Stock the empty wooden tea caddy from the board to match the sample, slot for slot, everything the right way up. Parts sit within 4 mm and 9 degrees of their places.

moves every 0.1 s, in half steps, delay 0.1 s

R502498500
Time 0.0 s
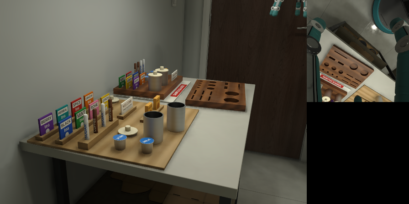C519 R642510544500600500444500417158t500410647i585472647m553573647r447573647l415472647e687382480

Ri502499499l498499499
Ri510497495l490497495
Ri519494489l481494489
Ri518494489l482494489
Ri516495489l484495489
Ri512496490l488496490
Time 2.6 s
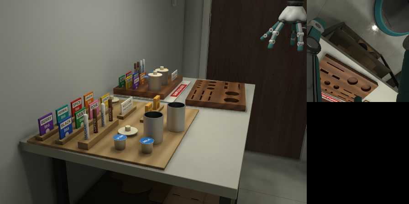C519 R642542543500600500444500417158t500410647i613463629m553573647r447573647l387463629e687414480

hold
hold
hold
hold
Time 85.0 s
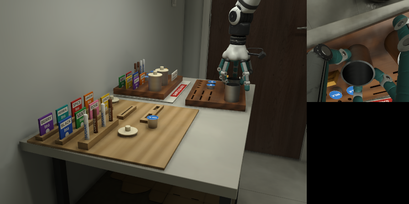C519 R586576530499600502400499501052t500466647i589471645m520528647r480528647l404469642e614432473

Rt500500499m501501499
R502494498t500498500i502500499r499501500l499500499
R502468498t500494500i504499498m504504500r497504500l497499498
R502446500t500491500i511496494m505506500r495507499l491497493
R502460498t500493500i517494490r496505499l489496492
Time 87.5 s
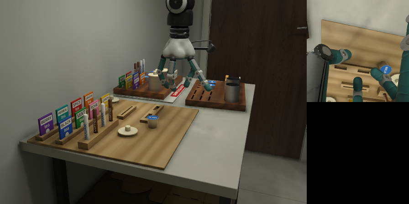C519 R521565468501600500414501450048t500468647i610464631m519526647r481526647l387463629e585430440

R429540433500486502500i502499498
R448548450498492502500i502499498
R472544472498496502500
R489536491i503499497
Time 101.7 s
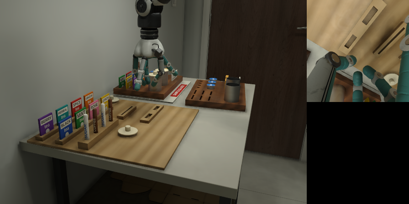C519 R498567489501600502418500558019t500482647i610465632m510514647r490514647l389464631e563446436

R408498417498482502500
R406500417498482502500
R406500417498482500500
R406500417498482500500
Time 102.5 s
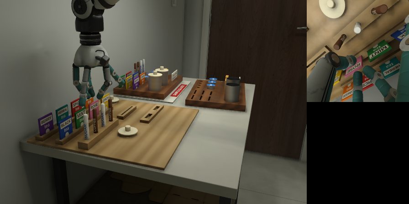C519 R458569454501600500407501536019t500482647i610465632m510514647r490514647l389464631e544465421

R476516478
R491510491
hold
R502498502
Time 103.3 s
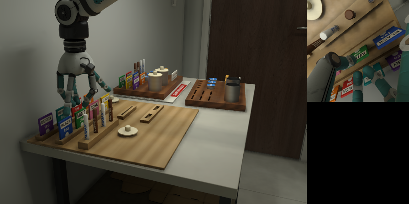C519 R452573449500600500406500533015t500484647i610465632m509513647r491513647l389464631e542470419

R502528500t500505500m497495500r504495500
R502518500t500506500m497495500r504495500
Rt500506500m496495500r504495500
R504500502m495494501r505494501
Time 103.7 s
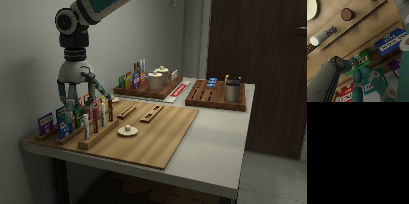C519 R452578449500600500406500533005t500490648i610465632m507509648r494508648l389464631e541473420

Rt500503498m496496499r503496497
Rt500506496i501499499m495495495r505494494l500499500
Rt500508495i497501502m495494493r506492492l504501503
Rt500508495i494502505r506493494l507502506
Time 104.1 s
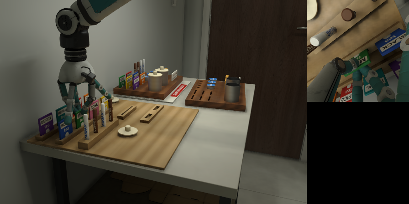C519 R452578449500600500406500533003t500491647i610464632m506508648r494507648l390464632e541473420

Ri493502505
Ri494502505l506502505
Ri494502504l506502504
Ri494502504
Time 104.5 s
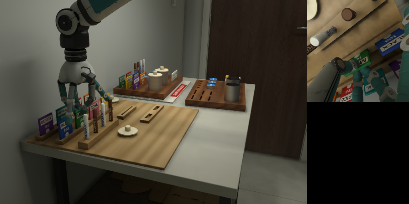C519 R452578449500600500406500533003t500491647i602467638m507508648r494508648l397466638e541473420

R502494500
R502474500i495502503m495495496r506493494l505502503
R504448502i495502503l506502504
R511418507
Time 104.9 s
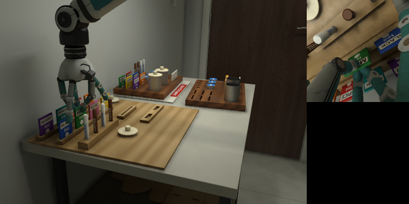C519 R452572449500600500406500533003t500491646i596469642m507508647r494508648l403468641e542469419

R523400516498500500500t500506497i496501502l505502503
R549410534m496494497l502501501
R574434555500498500500
R593464569i497501501m496495497r507493495l501500500
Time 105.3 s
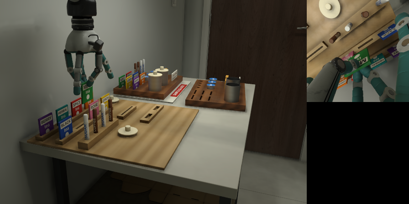C519 R462554456499600500405499533003t500491647i592470644m507508648r494508647l407470644e550453421

R602488575500498498500
R604498574i497501501l502501501
R602498575500498500500l503501501
R604498576500498500500m495494495r507492494
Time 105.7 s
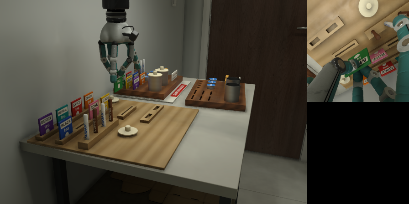C519 R484553473499600500405499531003t500491647i589471645m507508648r494508648l409470644e562441428

R604498576500498498500
R602498575500496498500
R602498575
R604500574500498500500
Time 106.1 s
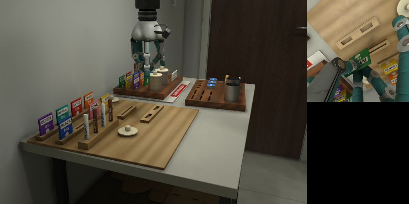C519 R506553489500600500404500529003t500491647i589471645m507508647r494508648l411471645e573435434

R604498574
R604500574502498500500
R602504575
R598522571500498498500
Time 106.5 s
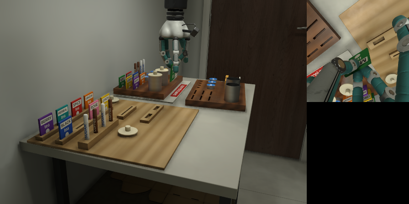C519 R529554506499600500404499528003t500491647i589471645m507508647r494508648l411471645e583433441

R589542564
R566560547
R540568529
R519558513
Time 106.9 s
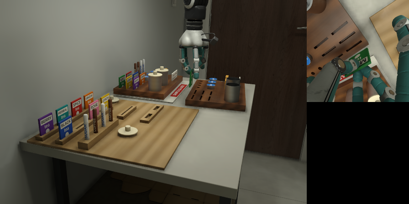C519 R544566517500600499404500527003t500491647i589471645m507508647r494508648l411471645e586439450

R508540501
R502518498
hold
R500498498
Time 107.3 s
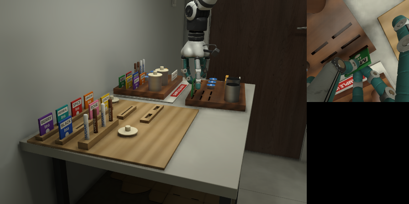C519 R545572518500600499404500527003t500491647i589471645m507508647r494508648l411471645e585442453

hold
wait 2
R500498496
hold
hold
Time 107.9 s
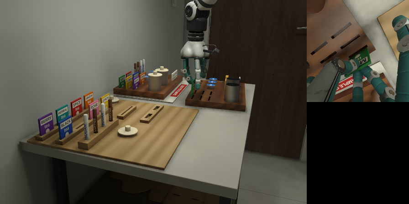C519 R544572517500600500404500527003t500491647i589471645m507508647r494508648l411471645e585442453

hold
R502498498502498498500
R502502496504498494500
R502506496502500494500
R502508496
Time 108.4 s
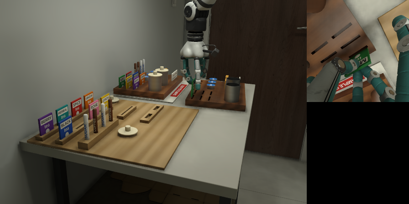C519 R544572517503600501404503526003t500491647i589471645m507508647r494508648l411471645e584443452

R502508498
R502510498
R500510498
R500510498
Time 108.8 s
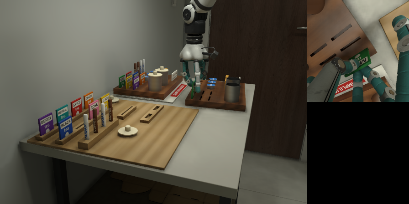C519 R544575517504600501404503527003t500491647i589471645m507508647r494508648l411471645e583444453

R502510498
R502508500
R502504500
hold
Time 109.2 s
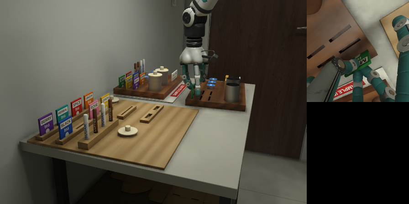C519 R544577517504600501404503527003t500491647i589471645m507508647r494508648l411471645e583445454

hold
Rm496495497r505493496
R500500498t500502499m498498499r502497498
R500498498t500499500m500501500r500501500
hold
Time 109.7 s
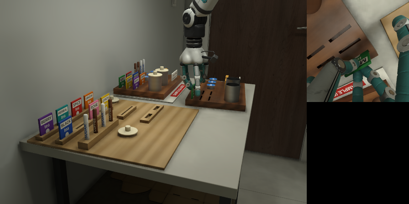C519 R544578517504600501404503527004t500491647i589471645m507509648r494508648l411471645e583445454

Rt500499500m501501500r500501500
Rr500501499
Rt500498499m501502499r499502499
Rt500495499i506498497m502503499r497504499l494498497
Rt500496500i513496493m501502499r498503500l486495492
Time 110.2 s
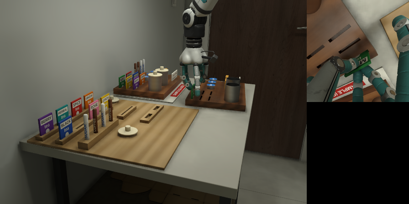C519 R544577517504600501404503527008t500489646i589471645m508510647r493510647l411471645e583445454

R502490498t500498501i513496492m500501500r499501500l484495491
R502470498t500497501i513496492m501503500r498502500l485495490
R489450493t500497500i511496492l489497491
R460444479i509497493m501502500l494498495
